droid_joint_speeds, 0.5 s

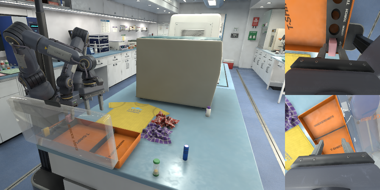R joints 18 35 25 84 -42 63 40, 554 -273 215, 14 -4 -99, -34 -94 -1, 60. L joints -52 62 8 101 -30 38 -5, 267 -160 66, 0 0 -100, -100 -1 0, 37. Torso joints 576. Base. Camera 1052 -907 579, -35 87 -34, 92 38 2

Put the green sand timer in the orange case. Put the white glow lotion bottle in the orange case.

[0.00, 0.00, 0.00, 0.00, 0.00, 0.00, 0.00, 0.45, 0.04, -0.28, 0.06, 0.05, 0.10, 0.20, 0.01, 0.60, 0.000, 0.000, 0.000, 0.000]
